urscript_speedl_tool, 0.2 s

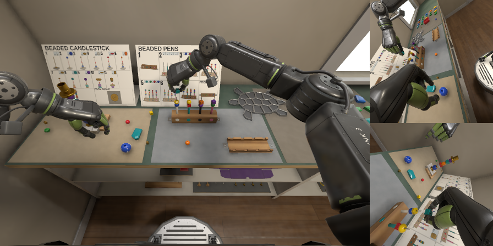R -30 383 498, -6 93 37, -99 0 -17, 3, tips 16 34 125, 16 60 126, 7 44 68, -10 41 61, -22 41 55. L -277 391 283, -1 100 0, -94 0 -35, 14, tips 15 -27 124, 15 -67 126, 6 -44 74, -10 -40 66, -22 -39 60. Base. Head 0 50. Camera 571, 0 77 64, 100 0 0

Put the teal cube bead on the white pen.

speedl(in_tool([-0.001, 0.006, 0.002, 0.00, 0.00, 0.00]), a=5) # right
rq_move(255) # right
set_thumb([0.000, 0.000, 0.000]) # right
set_index([0.000, 0.000, 0.000]) # right
set_middle([0.000, 0.000, 0.000]) # right
set_ring([0.000, 0.000, 0.000]) # right
set_little([0.000, 0.000, 0.000]) # right
speedl(in_tool([-0.003, 0.005, 0.002, 0.00, 0.00, 0.00]), a=5) # left
rq_move(221) # left
set_thumb([0.000, 0.000, 0.000]) # left
set_index([0.000, 0.000, 0.000]) # left
set_middle([0.000, 0.000, 0.000]) # left
set_ring([0.000, 0.000, 0.000]) # left
set_little([0.000, 0.000, 0.000]) # left
set_base([-0.001, -0.002, 0.00])
set_head([0.00, 0.00])
